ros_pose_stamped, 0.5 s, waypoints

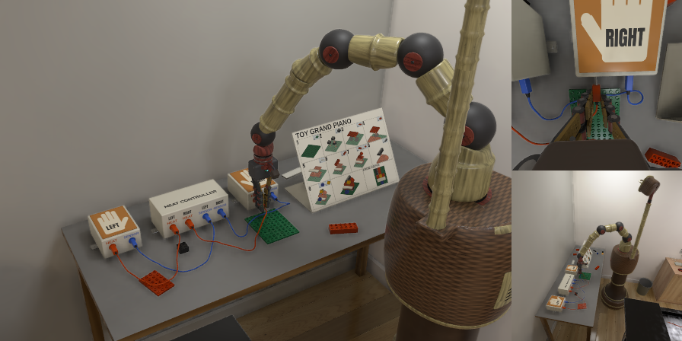R 641 178 55, 0 0 -100, -18 -98 0, 15. Base. Camera -597 1283 1207, 64 -56 -52, -66 -75 0
pose: {position: {x: 0.6411, y: 0.1775, z: 0.0545}, orientation: {x: 0.996, y: -0.089, z: 0.000, w: 0.001}}
gripper: {position: 0.0146}
base: {forward: 0.0000, left: 0.0000, turn_left: 0.000}

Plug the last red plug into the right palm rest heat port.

pose: {position: {x: 0.6556, y: 0.1754, z: 0.0575}, orientation: {x: 0.996, y: -0.090, z: 0.008, w: 0.000}}
gripper: {position: 0.0000}
